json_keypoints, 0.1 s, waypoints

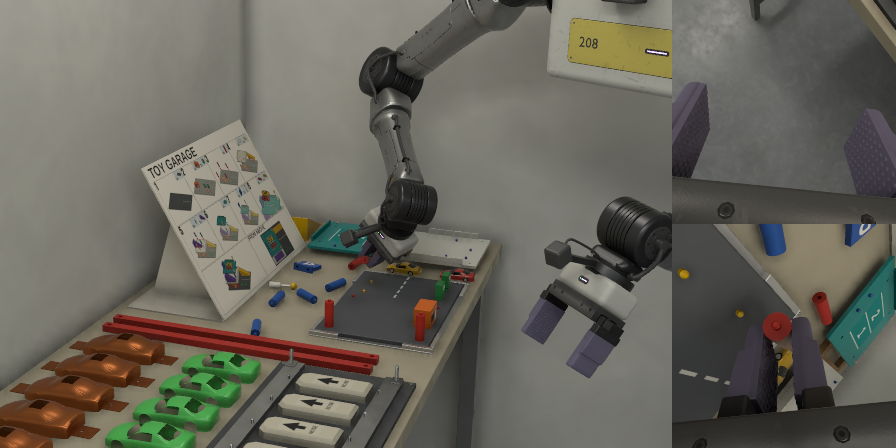R 209 -421 68, -9 -63 -77, 12 -77 62, 14. L 466 198 181, 54 -19 -82, -34 -94 0, 94. Base. Camera 1451 893 724, -62 -72 -31, -76 65 2
{"right": {"points": [218.9, -344.7, 160.5, 206.5, -407.4, 57.5, 210.7, -433.8, 78.7]}, "left": {"points": [401.0, 220.7, 279.4, 446.4, 144.2, 180.7, 485.0, 251.4, 181.1]}, "base": [0.0, 0.0, 0.000]}

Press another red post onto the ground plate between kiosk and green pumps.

{"right": {"points": [195.9, -311.9, 160.3, 206.7, -378.9, 60.8, 206.5, -394.8, 73.6]}, "left": {"points": [401.5, 220.9, 280.3, 446.4, 144.2, 181.5, 484.8, 251.5, 181.4]}, "base": [0.2, 0.0, 0.001]}
